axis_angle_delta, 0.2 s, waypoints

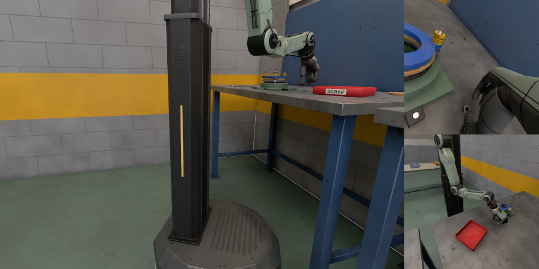R 398 484 883, 0 0 -100, 54 84 0, 17, tips 22 30 129, 23 80 131, 8 52 89, -13 48 79. Base. Camera 141 -896 942, -23 94 -26, 97 24 1

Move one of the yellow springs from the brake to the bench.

position: -1.4 1.8 2.7; rotation: 0.00 0.00 1.00 2.3; gripper: 1.7; thumb: 0.0 0.1 0.0; index: -0.1 0.1 0.0; middle: 0.0 0.0 0.1; ring: 0.0 0.0 0.0
base: 0.0 0.0 0.0
